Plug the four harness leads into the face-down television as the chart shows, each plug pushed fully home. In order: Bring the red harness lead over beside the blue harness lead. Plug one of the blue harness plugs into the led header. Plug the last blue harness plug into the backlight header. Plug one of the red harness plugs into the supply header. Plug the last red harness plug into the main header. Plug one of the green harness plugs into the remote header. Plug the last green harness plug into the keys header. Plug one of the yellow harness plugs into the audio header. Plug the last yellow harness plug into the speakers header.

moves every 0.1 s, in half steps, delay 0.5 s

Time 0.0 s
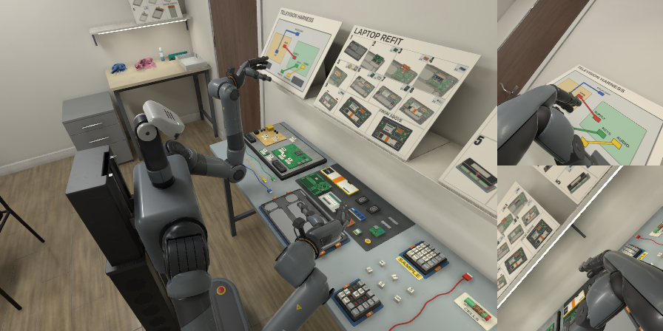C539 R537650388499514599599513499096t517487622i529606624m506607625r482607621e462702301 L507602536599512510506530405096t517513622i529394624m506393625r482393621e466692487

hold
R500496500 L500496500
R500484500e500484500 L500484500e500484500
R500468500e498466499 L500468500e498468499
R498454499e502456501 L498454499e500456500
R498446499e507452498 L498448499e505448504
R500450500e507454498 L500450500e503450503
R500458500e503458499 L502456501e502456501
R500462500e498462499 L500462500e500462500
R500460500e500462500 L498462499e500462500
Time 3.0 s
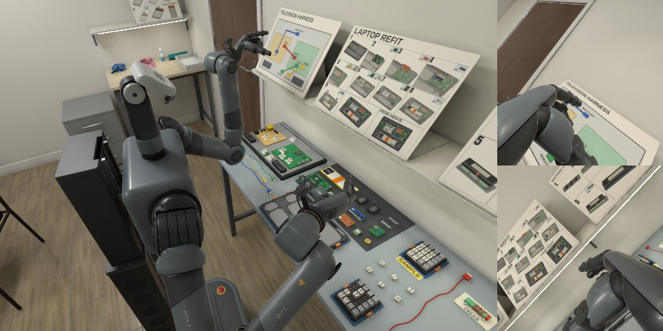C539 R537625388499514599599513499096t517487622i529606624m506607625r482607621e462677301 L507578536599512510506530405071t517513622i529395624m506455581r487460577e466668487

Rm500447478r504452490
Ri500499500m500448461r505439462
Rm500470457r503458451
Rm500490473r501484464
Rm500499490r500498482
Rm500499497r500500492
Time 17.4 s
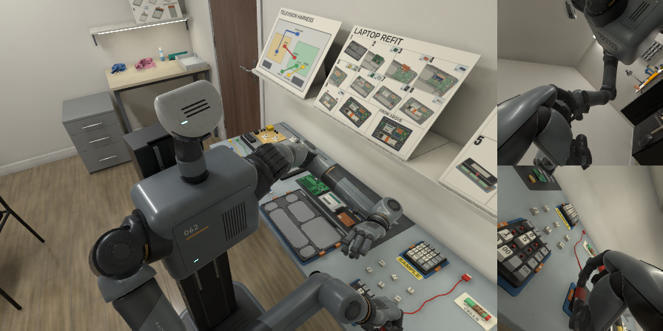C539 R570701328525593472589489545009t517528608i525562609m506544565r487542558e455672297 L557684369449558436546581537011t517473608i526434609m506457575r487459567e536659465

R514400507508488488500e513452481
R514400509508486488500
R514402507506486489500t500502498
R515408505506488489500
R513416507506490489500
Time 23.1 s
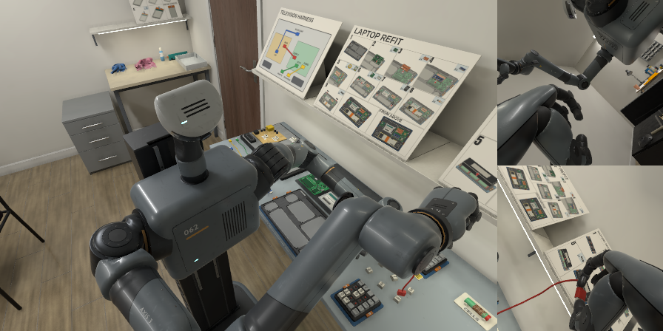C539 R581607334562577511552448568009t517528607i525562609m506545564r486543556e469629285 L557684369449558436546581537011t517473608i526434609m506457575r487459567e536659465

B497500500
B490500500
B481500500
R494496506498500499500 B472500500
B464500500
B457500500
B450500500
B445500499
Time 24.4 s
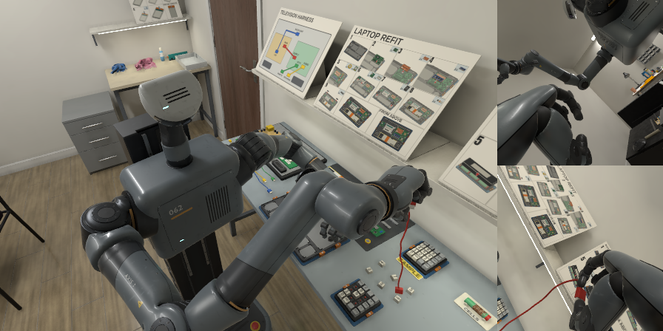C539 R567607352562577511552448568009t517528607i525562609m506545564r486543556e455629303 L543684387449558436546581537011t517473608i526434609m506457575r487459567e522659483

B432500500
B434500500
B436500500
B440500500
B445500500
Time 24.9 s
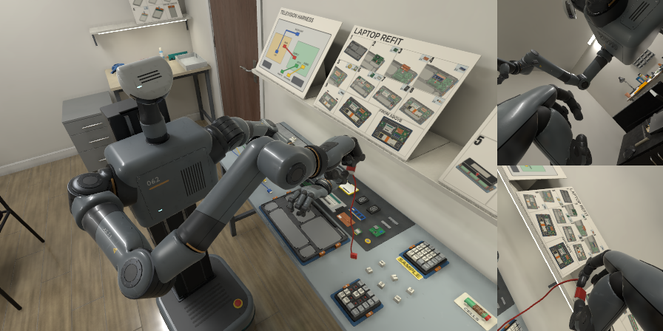C539 R545607380563577511552448568009t517528607i525562609m506545564r486543556e433629332 L521684416449558436546581537011t517473608i526434609m506457575r487459567e500659512

R501500498 B451500500
B457500500
B465500500
B473500500
B481500500
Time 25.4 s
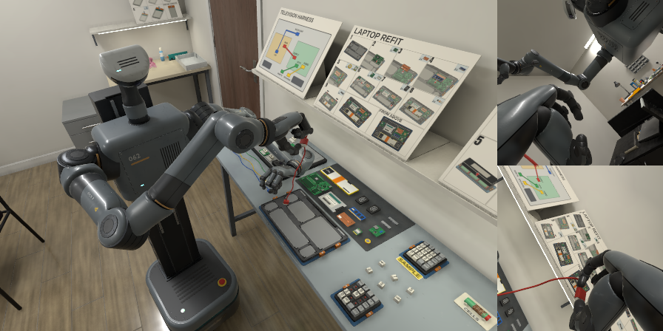C539 R523606409563577511552448568009t517528607i525562609m506545564r486543556e411629360 L499684444449558436546581537011t517473608i526434609m506457575r487459567e478659540

B490500500
B497500502
B500500507
B501500514
B500500522
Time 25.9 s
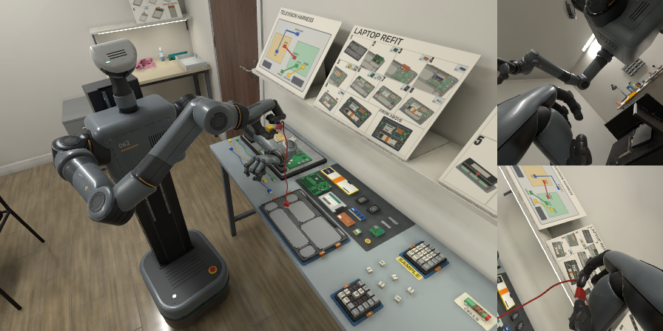C539 R509606427563577511552448568009t517528607i525562609m506545564r486543556e398629378 L485684462449558436546581536011t517473608i526434609m506457575r487459567e464659558

B500500530
R500498506 L499500504 B500500537
B501500543
B501500549
B500500554
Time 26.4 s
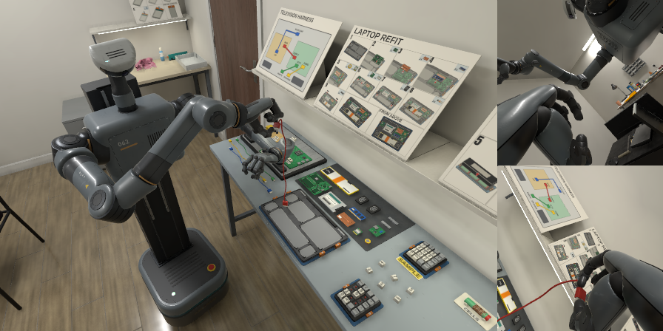C539 R509607430562577512551448569009t517528607i525562609m506545564r486543556e398629380 L484684465450558435545581537011t517473608i526434609m506457575r487459567e461659561

L499498502 B500500559
L499498504 B500500564
R499500502500498500500 B501500569
B501500574
R500500500 B501500577
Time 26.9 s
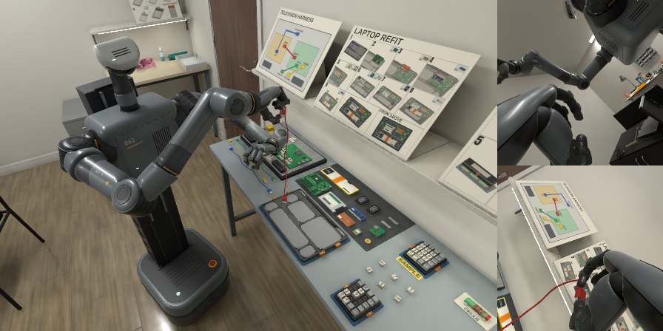C539 R515606451560577521540448576009t517528607i525562609m506545564r486543556e413629385 L486684482460558429539581544011t517473608i526434609m506457575r487459567e449659573

B500500579
R497498501 B500500581
B500500582
B501500584
B501500583
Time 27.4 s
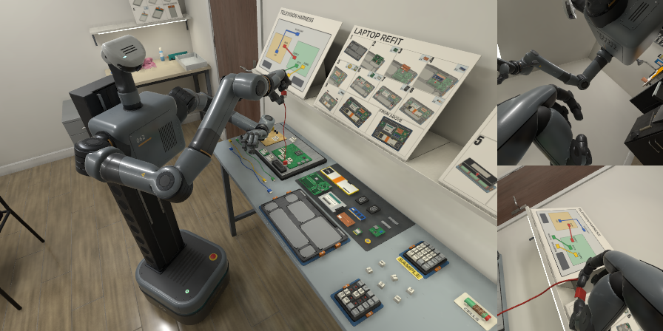C539 R519607487552577536519448583009t517528607i525562609m506545564r486543556e437629397 L483684510479558421527581552011t517473608i526434609m506457575r487459567e424659588

B501500582
B501500580
B500500579
B500500576
B501500572
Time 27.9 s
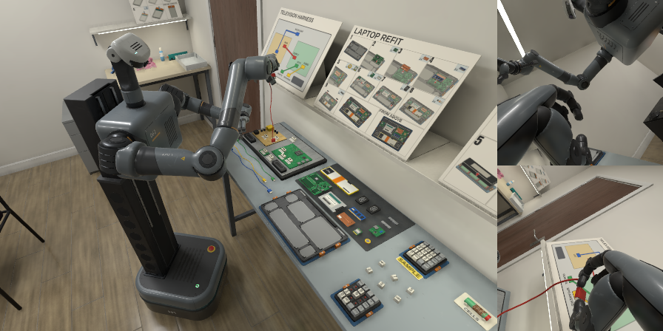C539 R510606531539577550493448585009t517528607i525562609m506545564r486543556e460629420 L469684541505558418510581558011t517473608i526434609m506457575r487459567e390659598

B501500568
B500500563
B500500558
B500500552
B500500545
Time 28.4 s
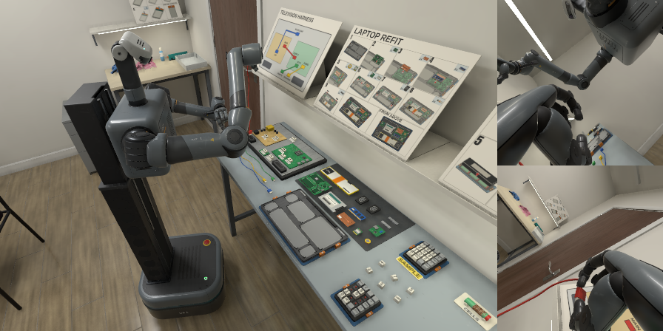C539 R490606569522577559468448579009t517528607i525562609m506545564r486543556e475629448 L448684567529558424492581558011t517473608i526434609m506457575r487459567e354659597

B501500539
R503500497 L503500499 B501500532
B500500526
B500500518
B500500511
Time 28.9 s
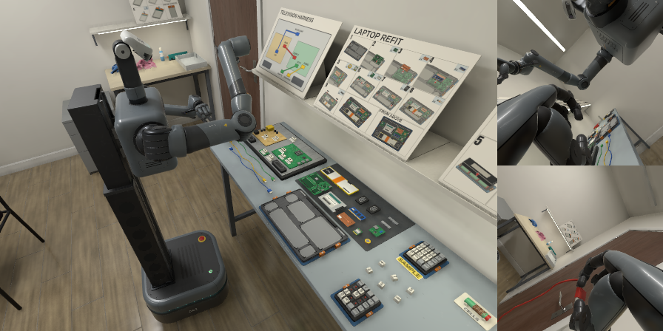C539 R466606594508577563450448569009t517528607i525562609m506545564r486543556e480629473 L426684581546558432479581554011t517473608i526434609m506457575r487459567e328659589

R503498497500502500500 L501500498
R503500497 L503500499
hold
R500500500
hold
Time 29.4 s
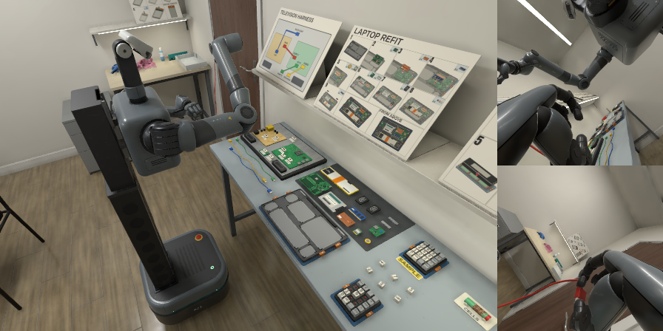C539 R453607603500577563442448563009t517528607i525562609m506545564r486543556e481629485 L414684587554558438472581552011t517473608i526434609m506457575r487459567e316659583

hold
hold
hold
hold
hold
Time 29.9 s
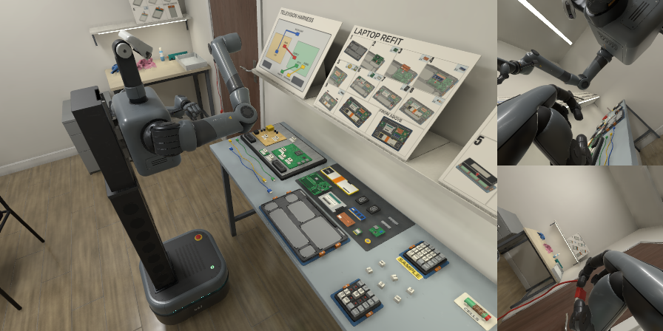C539 R453607604500577563442448563009t517528607i525562609m506545564r486543556e481629485 L414684587554558439472581551011t517473608i526434609m506457575r487459567e316659582

hold
hold
hold
hold
hold
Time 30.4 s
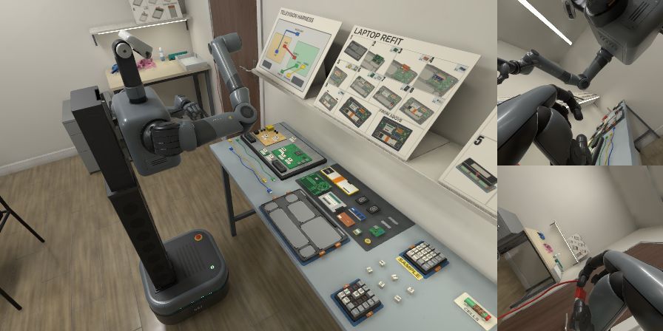C539 R453606604500577563442448563009t517528607i525562609m506545564r486543556e481629485 L414684587554558439472581551011t517473608i526434609m506457575r487459567e316659582

hold
hold
hold
hold
hold
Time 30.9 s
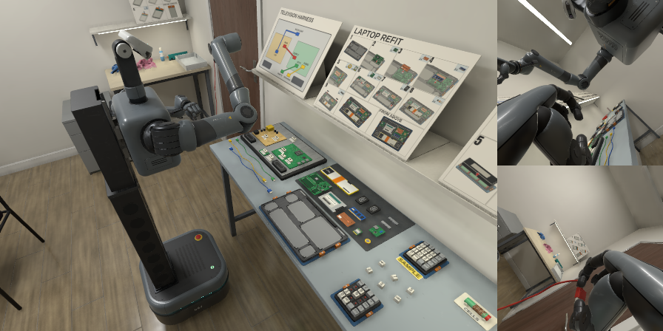C539 R453606604500577563442448563009t517528607i525562609m506545564r486543556e481629485 L414684587554558439472581551011t517473608i526434609m506457575r487459567e316659582

hold
hold
hold
hold
Rt501503498i500496499
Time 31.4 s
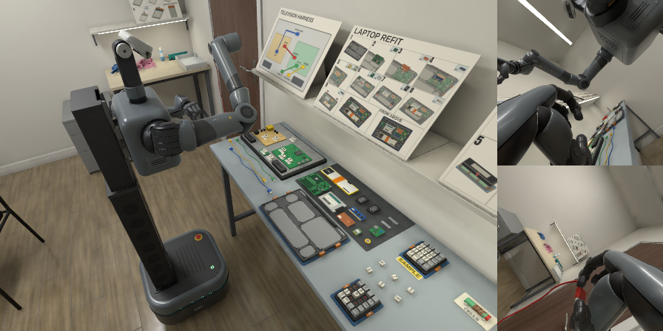C539 R453606604500577563442448563009t517528607i525562609m506545564r486543556e481629485 L414684587554558439472581551011t517473608i526434609m506457575r487459567e316659582

hold
hold
hold
hold
hold
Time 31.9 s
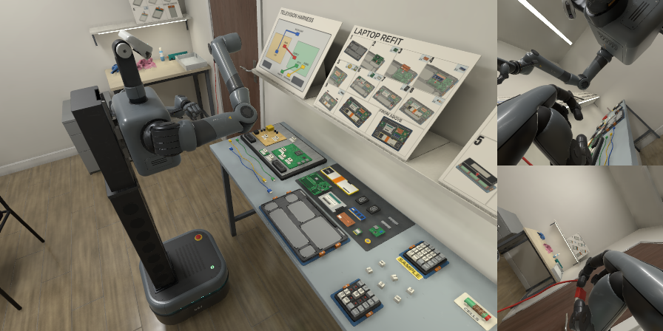C539 R453606604500577563442448563009t517528607i525562609m506545564r486543556e481629485 L414684587554558439472581551011t517473608i526434609m506457575r487459567e316659582

hold
hold
hold
hold
hold
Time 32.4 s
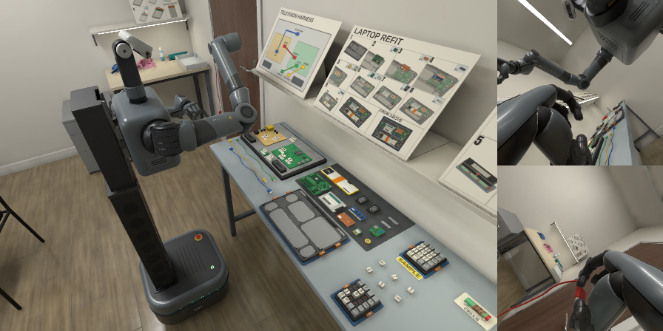C539 R453606604500577563442448563009t517528607i525562609m506545564r486543556e481629485 L414684587554558439472581551011t517473608i526434609m506457575r487459567e316659582

hold
hold
hold
hold
hold
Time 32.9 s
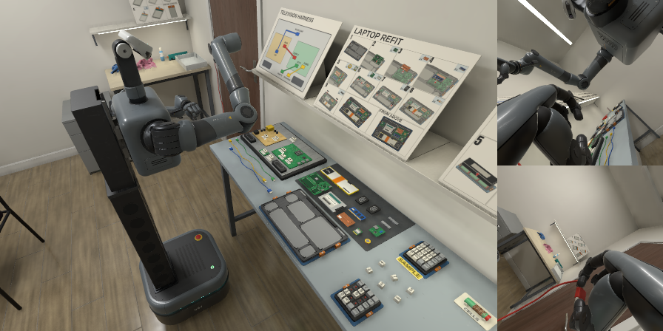C539 R453606604500577563442448563009t517528607i525562609m506545564r486543556e481629485 L414684587554558439472581551011t517473608i526434609m506457575r487459567e316659582

hold
hold
hold
hold
hold
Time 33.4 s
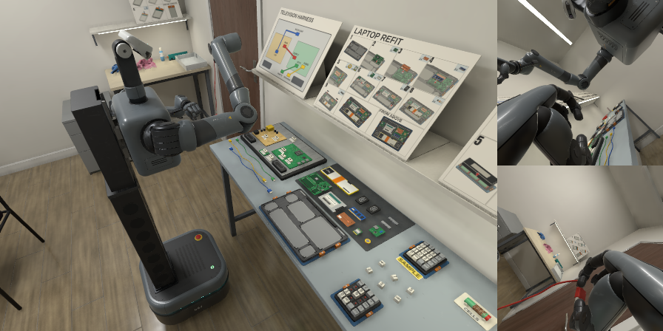C539 R453606604500577563442448563009t517528607i525562609m506545564r486543556e481629485 L414684587554558439472581551011t517473608i526434609m506457575r487459567e316659582

hold
hold
hold
hold
hold
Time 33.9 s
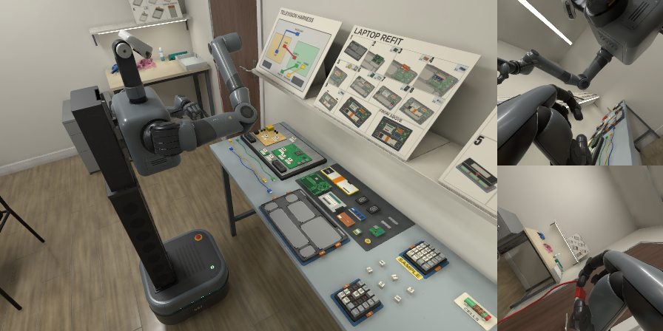C539 R453606604500577563442448563009t517528607i525562609m506545564r486543556e481629485 L414684587554558439472581551011t517473608i526434609m506457575r487459567e316659582

hold
hold
hold
hold
hold
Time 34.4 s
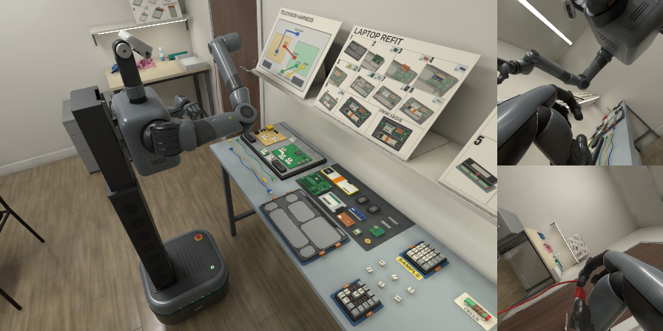C539 R453606604500577563442448563009t517528607i525562609m506545564r486543556e481629485 L414684587554558439472581551011t517473608i526434609m506457575r487459567e316659582

hold
hold
hold
hold
Rt501502498i500495497
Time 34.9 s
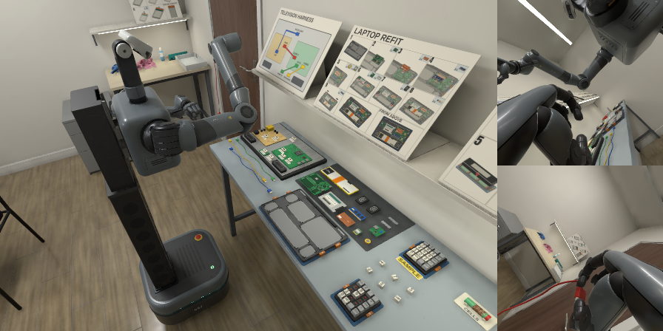C539 R453606604500577563442448563009t517528607i525562609m506545564r486543556e481629485 L414684587554558439472581551011t517473608i526434609m506457575r487459567e316659582

hold
hold
hold
hold
hold
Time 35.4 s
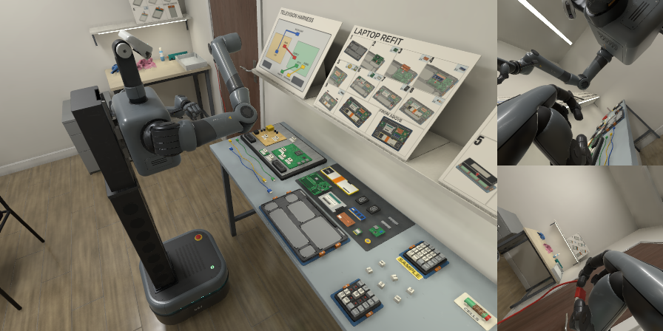C539 R453606604500577563442448563009t517528607i525562609m506545564r486543556e481629485 L414684587554558439472581551011t517473608i526434609m506457575r487459567e316659582

hold
hold
hold
hold
hold
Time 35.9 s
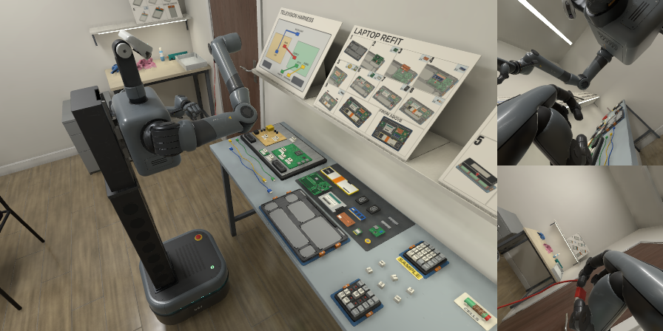C539 R453606604500577563442448563009t517528607i525563609m506545564r486543556e481629485 L414684587554558439472581551011t517473608i526434609m506457575r487459567e316659582

hold
hold
hold
hold
hold
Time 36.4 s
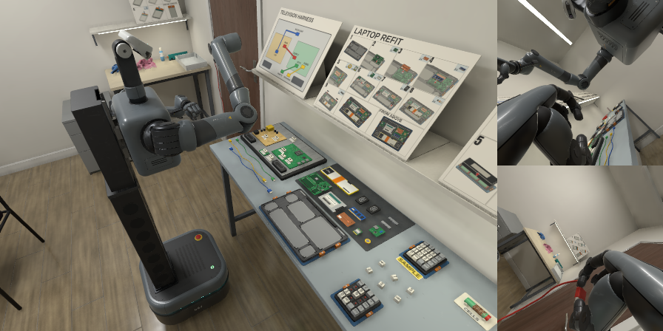C539 R453606604500577563442448563009t517528607i525563609m506545564r486543556e481629485 L414684587554558439472581551011t517473608i526434609m506457575r487459567e316659582

hold
hold
hold
hold
hold
